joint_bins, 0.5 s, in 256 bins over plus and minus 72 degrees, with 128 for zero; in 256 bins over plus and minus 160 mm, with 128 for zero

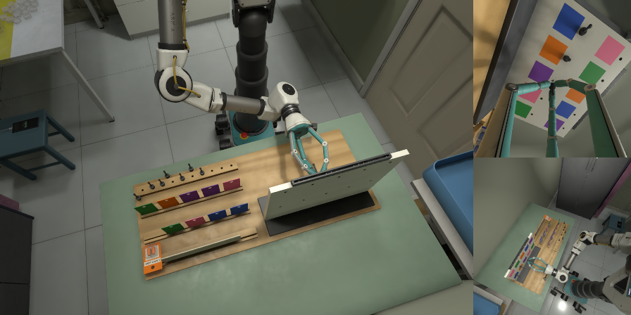R joints 41 16 -107 86 -54 -83 116, 563 99 132, 99 14 -1, 1 0 100, 10, tips 0 -11 200, 10 6 199, -11 6 199. Torso joints 456. Base. Camera 851 -149 889, -44 3 -90, 13 99 -4

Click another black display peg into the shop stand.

128 128 129 127 128 129 128 0 128 128 128 128 128 128 128 128 128 128 128 128 128
